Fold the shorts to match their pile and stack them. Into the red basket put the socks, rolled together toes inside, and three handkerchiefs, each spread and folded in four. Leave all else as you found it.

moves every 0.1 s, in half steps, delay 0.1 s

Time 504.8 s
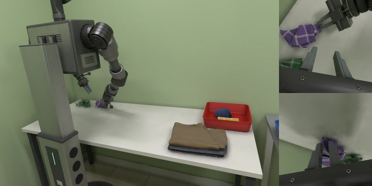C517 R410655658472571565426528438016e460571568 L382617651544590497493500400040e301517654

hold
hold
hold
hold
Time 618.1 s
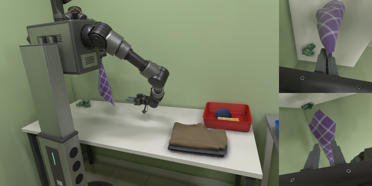C517 R467618593410500544456500410027e522563516 L416560624482598510453500412002e381460640

hold
hold
R503498500
hold
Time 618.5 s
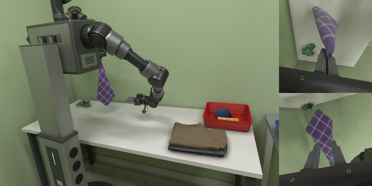C517 R467618593410500544456500410027e522563516 L416559624482598510453500412002e381460640

hold
hold
hold
hold
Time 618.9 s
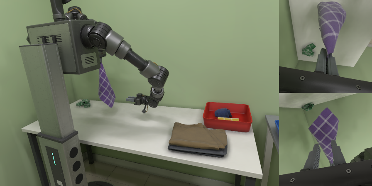C517 R467618594410500544456500410027e522563516 L415560624482598510453500412002e381460640

hold
hold
hold
hold
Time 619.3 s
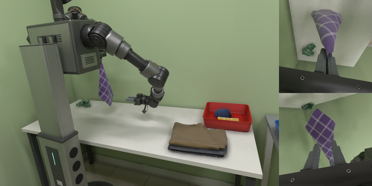C517 R467618594410500544456500410027e522563516 L416560624482598510453500412002e381460640

hold
hold
hold
hold
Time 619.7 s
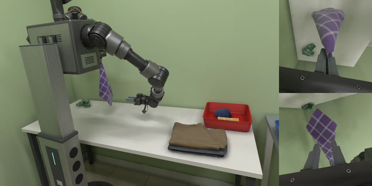C517 R467618594410500544456500410027e522563516 L416560624482598510453500412002e381460640

hold
hold
hold
hold
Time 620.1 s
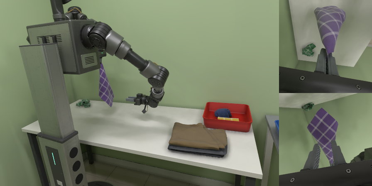C517 R467618594410500544456500410027e522563516 L415560624482598510453500412002e381460640

hold
hold
hold
hold
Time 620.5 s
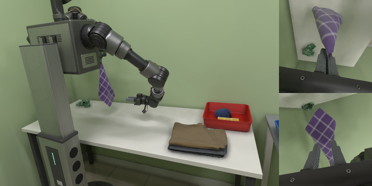C517 R467618594410500544456500410027e522563516 L416560624482598510453500412002e381460640

hold
hold
hold
hold
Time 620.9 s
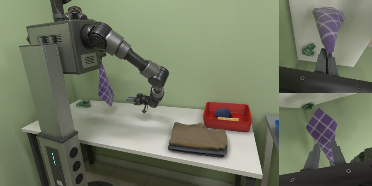C517 R467618594410500544456500410027e522563516 L416560624482598510453500412002e381460640

hold
hold
hold
hold
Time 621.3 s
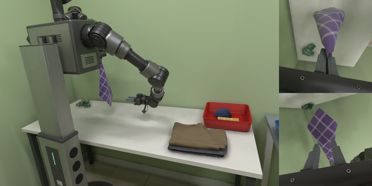C517 R467618594410500544456500410027e522563516 L416560624482598510453500412002e381460640

hold
hold
hold
hold
